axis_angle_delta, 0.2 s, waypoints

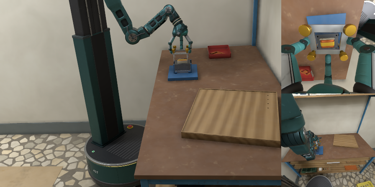R 405 239 166, 0 0 -100, -100 2 0, 78, tips 0 -61 152, 52 30 152, -17 10 146. Base. Camera 1497 -1322 774, -62 66 -42, 76 65 -10

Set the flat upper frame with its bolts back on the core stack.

position: -2.1 4.0 -2.0; rotation: 0.00 -0.04 1.00 3.9; gripper: 6.3; thumb: 0.0 2.9 -0.3; index: -3.5 -1.9 -0.7; middle: -0.2 0.1 0.1
